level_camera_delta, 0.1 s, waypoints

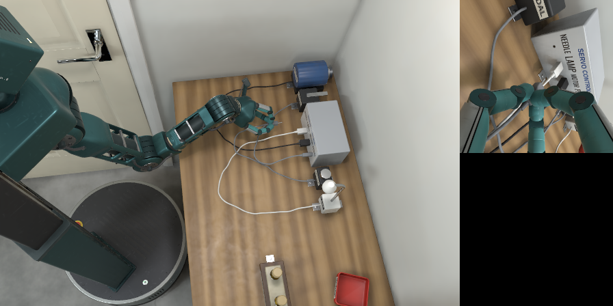R 162 1176 600, 81 58 0, 39 -55 -74, 1, tips 0 -12 151, 1 0 145, -11 7 152. Base. Camera 1255, 3 92 38, 100 -3 0

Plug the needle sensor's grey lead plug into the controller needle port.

R504516514500500500499t499519489i496497498m521483484 B500500500
